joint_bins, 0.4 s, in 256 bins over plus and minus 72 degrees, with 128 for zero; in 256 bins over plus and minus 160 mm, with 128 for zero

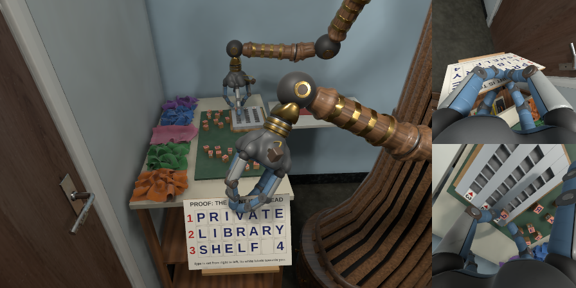R joints 75 26 -70 87 25 -96 -8, 587 -477 860, 0 1 -100, 100 7 0, 28, tips 0 -24 179, 143 0 160, 0 24 179, -143 0 160. L joints -49 -11 49 125 -19 -88 -141, 587 402 1028, 48 44 -76, 58 49 65, 4, tips 0 11 175, 11 0 175, -1 -12 176, -11 -1 175. Torso joints 557. Base. Camera 575 835 1484, 9 -83 -55, -100 -6 -8

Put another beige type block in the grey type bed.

126 135 119 129 136 129 95 37 128 128 128 129 128 127 128 128 128 127 128 128 128 128 128 128 128 128 128 0 128 128 128 128 128 128 128 128 128 128 128 128 128 128 128 128
